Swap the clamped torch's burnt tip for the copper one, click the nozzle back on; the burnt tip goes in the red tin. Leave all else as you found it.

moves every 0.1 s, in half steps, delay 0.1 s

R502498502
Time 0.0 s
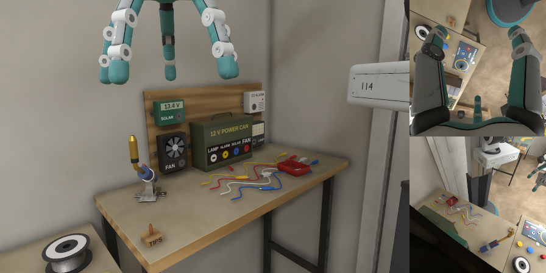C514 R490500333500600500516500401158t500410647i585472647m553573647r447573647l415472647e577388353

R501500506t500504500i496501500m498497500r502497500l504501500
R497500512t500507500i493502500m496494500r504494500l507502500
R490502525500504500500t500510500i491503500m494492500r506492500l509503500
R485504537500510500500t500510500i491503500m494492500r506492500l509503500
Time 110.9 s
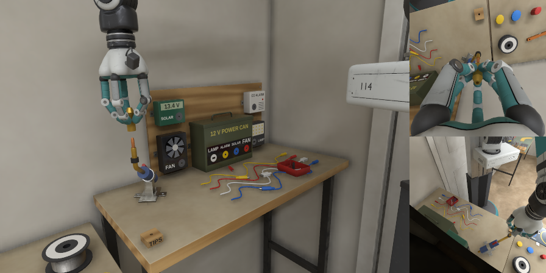C514 R457523393501600500411500545013t500485646i514495645m508512645r492512646l486496646e543409373

R504504500
R504500500t500513492m491485490l519504488
hold
hold
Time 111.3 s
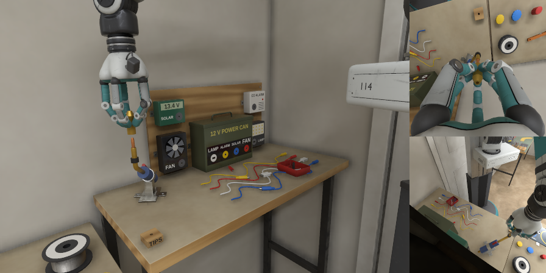C514 R457525393500600500411500545014t500485645i514495645m509512645r492512646l486496646e542410373

hold
hold
R502500500
hold
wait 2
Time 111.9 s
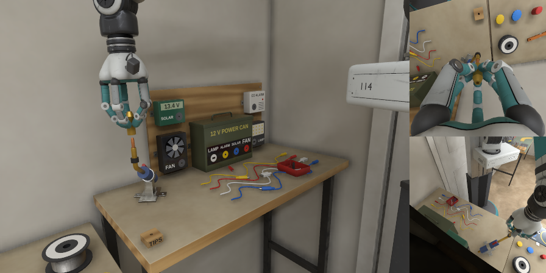C514 R456525393500600500411500545014t500485645i514495645m509512645r492512646l486496646e542410373

R504504502t500519487i473510480m485478482r517478480l527506480
R504512502t500523484i469511475m483475477r519474475l531507475
R502522502m482474477
R502528500i469511474l531507475
R502530500
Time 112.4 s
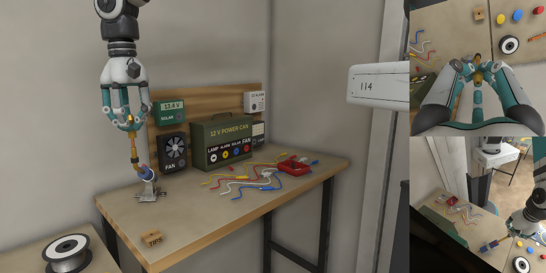C514 R457528393500600500411500545013t500485645i514495645m508512645r492511645l486496645e541411373

R502530500
R502528500
R502524500
R504522500
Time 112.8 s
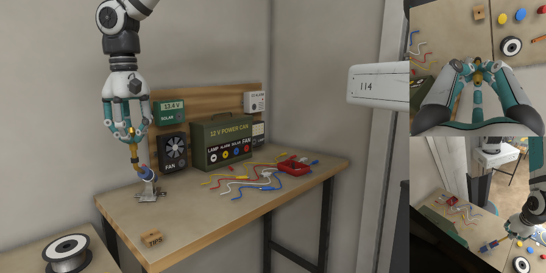C514 R456535393500600500411500545012t500485645i514495645m508512645r492511645l486496645e538414374

R504526500
R502528500
R504528500
R504532502i469510476m482474476r519474475l530509476
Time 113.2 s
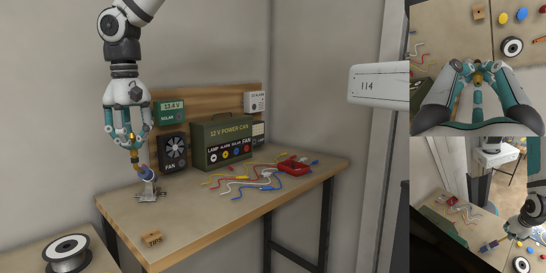C514 R456538393500600500411500545012t500486645i514495645m508512645r492511645l487496645e537415374

R502530502
hold
R502520500
R502512500
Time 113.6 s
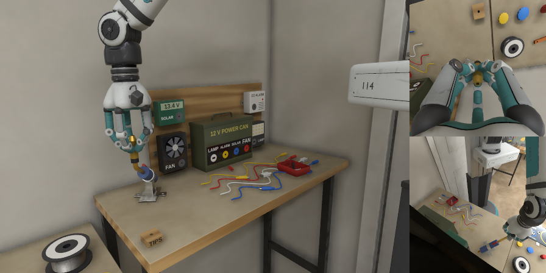C514 R457540393500600500411499545012t500485645i513495645m507512645r492511645l486497645e536416374

R502506500
R502504500
hold
hold
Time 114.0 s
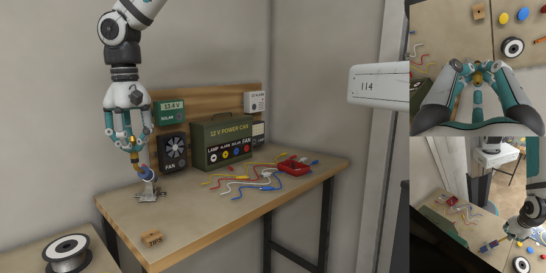C514 R456539393500600500411500545012t500485645i513495645m507512645r492511645l486497645e536416374

R502500502t500521486i471510477m484476478r518475477l529508478
R502494502t500519487i473510479m485477480r517477479l527508480
Rt500518488i474509480m485478481r516478480l526507481
Rt500518489i475509482m486479482r516478482l525507482
Rm486479483r515479482
Rt500517490i476509483l524507483
Rt500513492i481507488m489484488r512484488l519505488
Rt500505497i493502496m496494496r504494496l507502496
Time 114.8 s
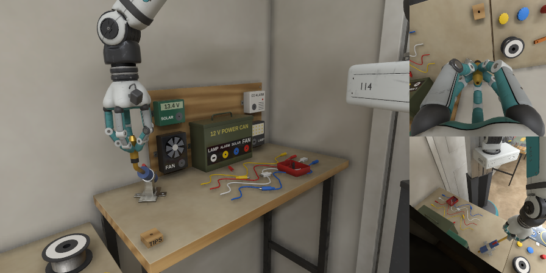C514 R456539393500600500411500545014t500484645i515494646m508513645r492512646l485496646e536416374

Rt500500499i500500499m500500499r500501500l500501500
Rt500499500i500500499m500501500l499500500
Ri500500499r500500499
Rt500500499i500500499m500500499r500500499l500500499
Rt500498499i502500499m501502499r498502499l498499499
Rt500493500i507498500m505506500r494507500l492497500
Rt500488501i511497501m507509501r493509501l490496501
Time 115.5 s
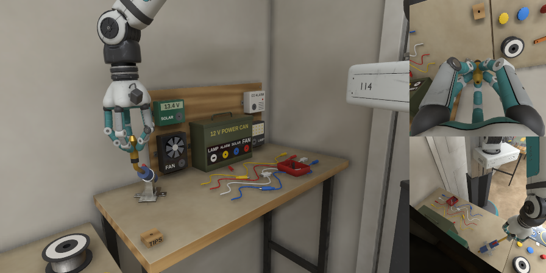C514 R456539393500600500411500545019t500481645i517494645m509515645r490514645l483495645e536416374

Rt500492501i509498501m506507501
Ri505499501m504504501
hold
R504498500
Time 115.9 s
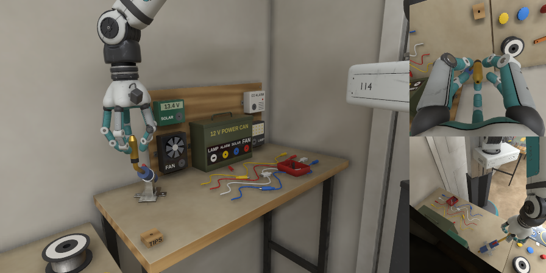C514 R456539393500600500411500545039t500472646i526491646m516522646r484522646l474492646e536416374

R504492500
R502484500
R502474500
R502462500
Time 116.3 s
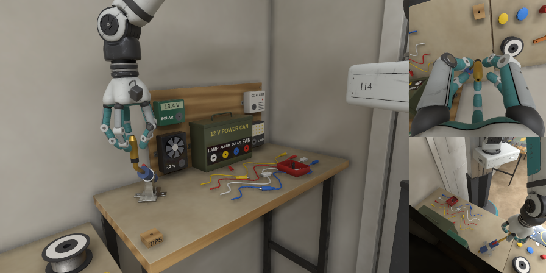C514 R457536393500600500411500545040t500472646i527491646m516522646r484522646l474492646e538414374

R502446500
R504436498
R505434494
R509436487
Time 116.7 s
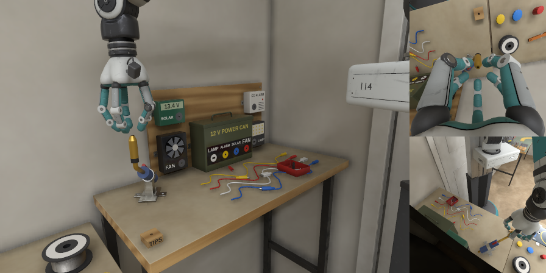C514 R457525393500600500411500545040t500472646i527491646m516522646r484522646l474492646e541410373

R511446483
R512456481
R510466481
R509474483
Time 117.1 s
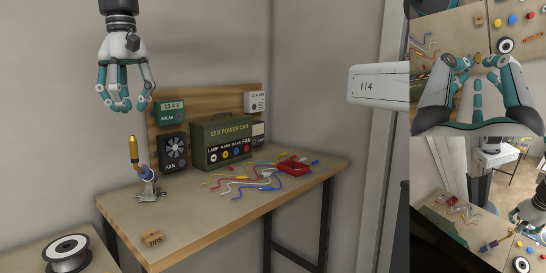C514 R459514389500600500411500545040t500472646i527491646m516522646r484522646l474492646e547405370

R509484489
R506490495
R504494498
hold
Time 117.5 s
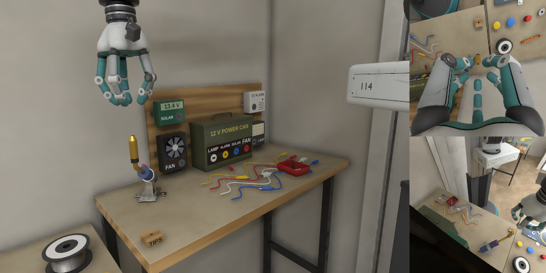C514 R460511387500600500411500545040t500472646i527491646m516522646r484522646l474492646e549403369

hold
hold
hold
hold
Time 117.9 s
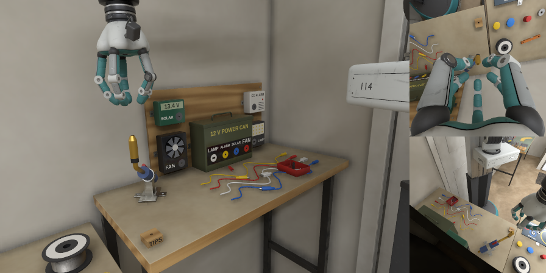C514 R460511387500600500411500545040t500472646i527491646m516522646r484522646l474492646e549403369

hold
hold
hold
hold
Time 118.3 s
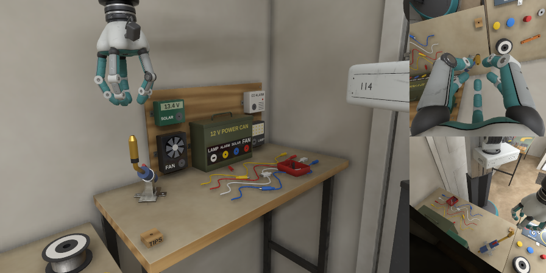C514 R460511387500600500411500545040t500472646i527491646m516522646r484522646l474492646e549403369

done
